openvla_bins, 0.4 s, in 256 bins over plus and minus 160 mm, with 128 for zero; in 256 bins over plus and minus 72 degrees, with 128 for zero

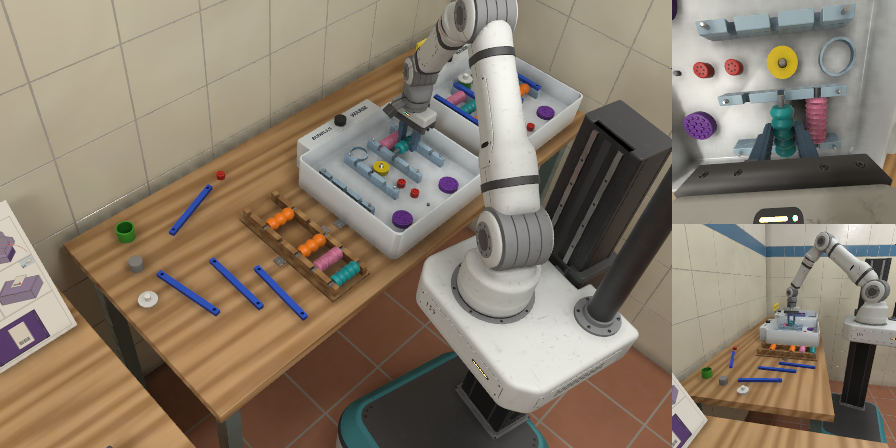R 184 -210 1764, -6 66 75, -70 -56 44, 30. Base. Camera 1255, 7 -66 -75

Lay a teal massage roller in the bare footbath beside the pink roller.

128 129 129 128 128 128 0 128 128 128
